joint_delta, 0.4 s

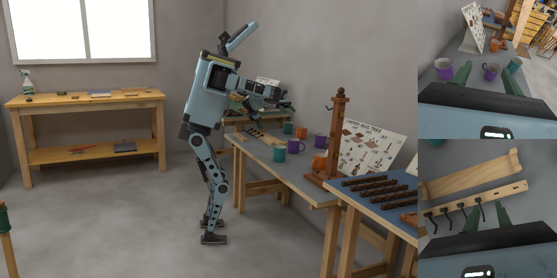R joints 91 0 -113 108 39 -82 109, 352 69 111, 45 9 -89, 20 -98 0, 35. L joints 72 35 -72 92 114 -27 -56, 533 -4 246, 24 -92 -31, -97 -25 1, 66. Torso joints 475. Base. Camera -139 -2130 706, 5 95 -29, 100 -5 0

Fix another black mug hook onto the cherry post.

R463458478410475560464500 L500501500501500500500500 B500500500
